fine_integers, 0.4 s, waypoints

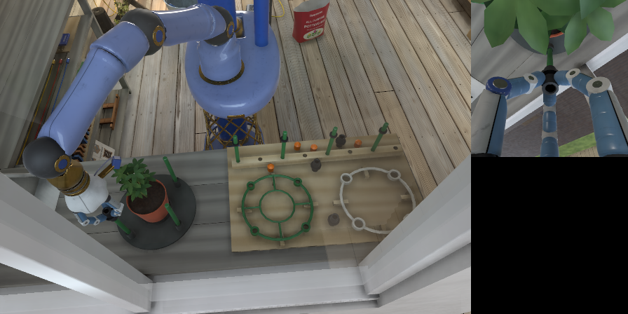R 597 -288 183, -1 1 -100, 95 32 -1, 15, tips 0 -15 145, 14 8 145, -13 8 145. Base. Camera 920 60 887, -54 -3 -84, 5 100 -7
59705,-28829,18314,-18285,-25376,-5,1457,0,-1495,14549,1377,757,14515,-1303,781,14501,0,0,0

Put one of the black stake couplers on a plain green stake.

59727,-28837,18110,-18469,-25379,5,1734,0,-1710,14574,1503,875,14529,-1411,893,14506,-2,5,11
